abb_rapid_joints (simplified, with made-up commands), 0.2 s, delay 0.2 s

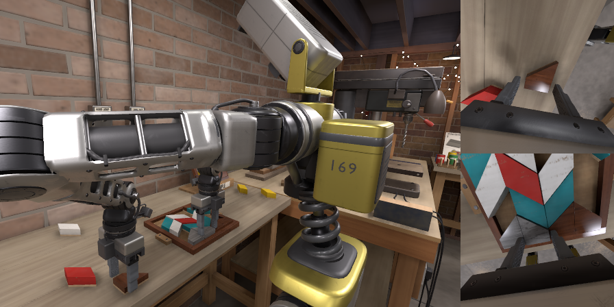R joints 81 9 -107 103 -104 74 97, 324 27 42, 0 0 -100, 1 -100 0, 53. L joints 91 71 -124 120 -108 61 -34, 328 312 26, 0 0 -100, -100 -5 0, 67. Torso joints 474. Base. Camera -163 552 439, 60 -77 -20, -78 -62 4
T_ROB_R: MoveAbsJ [80.8,8.9,-107.4,103.3,-103.6,74.1,97.1], v10, fine, tool0;
T_ROB_R: g_MoveTo 53.4;
T_ROB_L: MoveAbsJ [90.9,71.5,-124.1,119.7,-107.9,61.3,-34.1], v10, fine, tool0;
T_ROB_L: g_MoveTo 66.6;
Set_torso [474.2];
Set_base [0.0,0.0,0.0];

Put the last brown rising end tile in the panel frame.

T_ROB_R: MoveAbsJ [80.7,8.9,-107.3,103.3,-103.7,74.1,97.5], v10, fine, tool0;
T_ROB_R: g_MoveTo 63.6;
T_ROB_L: MoveAbsJ [91.0,71.5,-124.1,119.7,-107.9,61.4,-34.2], v10, fine, tool0;
T_ROB_L: g_MoveTo 44.6;
Set_base [0.2,0.0,0.0];
